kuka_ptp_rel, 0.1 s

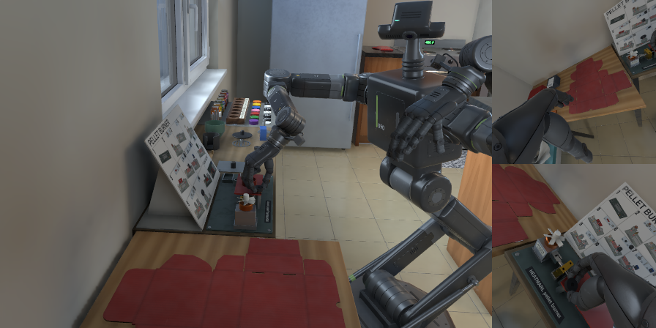R joints 100 22 -101 104 52 -74 87, 524 -13 78, -1 1 -100, 100 6 0, 17, tips 10 31 124, 24 63 124, 6 63 125, -10 43 56, -22 42 51. L joints -42 84 99 121 96 -101 25, 328 428 333, 0 0 -100, -100 0 0, 96, tips 15 12 123, 21 -106 124, 4 -106 125, -13 -107 122, -28 -104 102. Torso joints 201. Base. Camera 922 1155 630, -27 -89 -36, -96 28 2

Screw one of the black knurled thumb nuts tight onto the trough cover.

R: PTP_REL {A1 -0.05, A2 -0.53, A3 0.06, A4 -0.37, A5 0.03, A6 -1.07, A7 1.00}
R: GRIP(2.3)
